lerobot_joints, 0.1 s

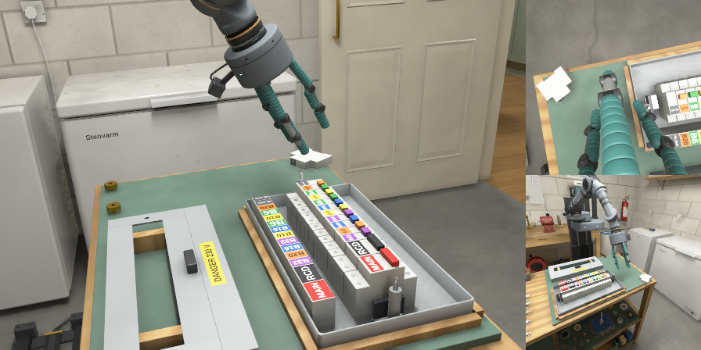R joints 44 -61 50 90 -28 15 3, 715 25 132, 47 5 -88, 48 -85 21, 66. Torso joints 873. Base. Camera 436 -789 428, 22 89 -40, 97 -26 -5
{"j1.pos": 44.5, "j2.pos": -61.2, "j3.pos": 50.2, "j4.pos": 89.6, "j5.pos": -27.6, "j6.pos": 15.4, "j7.pos": 2.8, "grip.pos": 51, "t1.pos": 872.9, "forward.pos": 0.0, "left.pos": 0.0, "turn_left.pos": 0.0}

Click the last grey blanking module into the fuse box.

{"j1.pos": 53.7, "j2.pos": -75.0, "j3.pos": 55.0, "j4.pos": 85.3, "j5.pos": -35.3, "j6.pos": 5.4, "j7.pos": 10.2, "grip.pos": 51, "t1.pos": 872.9, "forward.pos": 0.1, "left.pos": 0.0, "turn_left.pos": 0.0}
